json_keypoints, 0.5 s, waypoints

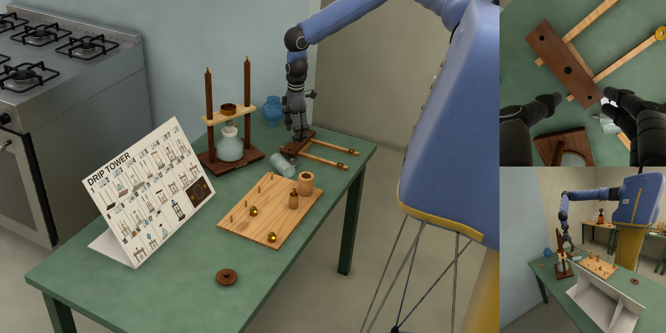R 667 -426 93, 0 0 -100, -72 69 0, 65, tips 0 -45 176, 15 43 178, -15 43 178. Base. Camera 11 1191 1136, 38 -73 -57, -89 -46 0
{"arm": {"points": [666.8, -426.2, 213.0, 697.6, -455.3, 92.8, 635.9, -396.2, 93.1], "thumb": [0.0, -44.7, 176.5], "index": [15.2, 43.0, 178.4], "middle": [-15.2, 43.5, 178.2]}, "base": [0.0, 0.0, 0.000]}

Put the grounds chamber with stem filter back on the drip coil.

{"arm": {"points": [661.3, -389.6, 215.8, 670.5, -430.7, 95.7, 652.3, -347.5, 96.0], "thumb": [0.0, -44.4, 176.5], "index": [15.2, 42.8, 178.4], "middle": [-15.2, 44.3, 178.2]}}
